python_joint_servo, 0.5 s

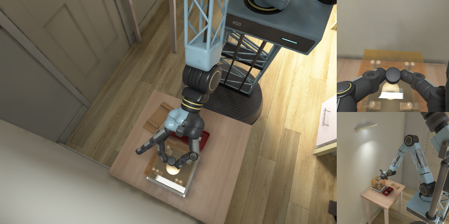R joints 26 36 25 130 0 -33 71, 757 -20 183, 77 8 -63, 11 -99 1, 21, tips 0 -23 175, 30 105 172, 0 21 177, -30 99 175. Torso joints 535. Camera 839 55 783, -33 -26 -91, -51 86 -6
arm.servo_j([0.459, 0.632, 0.430, 2.264, 0.008, -0.568, 1.232])
arm.gripper.move(0.021)
arm.move_thumb(0.000, -0.023, 0.175)
arm.move_index(0.030, 0.105, 0.172)
arm.move_middle(0.000, 0.021, 0.177)
arm.move_ring(-0.030, 0.099, 0.175)
torso.move(0.535)

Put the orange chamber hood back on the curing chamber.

arm.servo_j([0.459, 0.631, 0.430, 2.265, 0.009, -0.566, 1.232])
arm.gripper.move(0.025)
arm.move_thumb(0.000, -0.025, 0.175)
arm.move_index(0.030, 0.106, 0.172)
arm.move_middle(0.000, 0.023, 0.178)
arm.move_ring(-0.030, 0.100, 0.175)
